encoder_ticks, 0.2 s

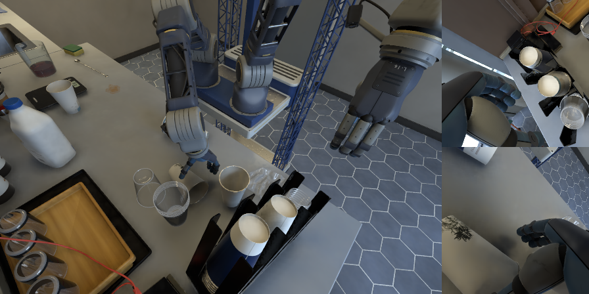R joints -30 47 21 76 -5 66 -123, 606 245 91, 40 -5 -92, -90 15 -40, 81, tips 13 -14 101, 18 93 102, 3 94 104, -11 94 100. L joints 53 17 -9 72 26 75 -56, 519 524 394, -14 -3 -99, -98 -13 14, 50, tips 12 -8 104, 18 -71 105, 3 -71 105, -11 -71 102. Torso joints 567. Camera 846 536 637, -50 -42 -75, -67 74 3
1710,2588,2290,2911,1995,2801,645,81,13,-14,101,18,93,102,3,94,104,-11,94,100,2646,2243,1949,2862,2349,2903,1411,50,12,-8,104,18,-71,105,3,-71,105,-11,-71,102,567

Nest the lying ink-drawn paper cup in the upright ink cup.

1715,2634,2284,2889,1984,2778,636,81,13,-15,101,18,93,102,3,94,103,-11,93,100,2646,2244,1949,2861,2349,2903,1411,50,12,-8,104,18,-71,105,4,-70,105,-11,-71,102,567
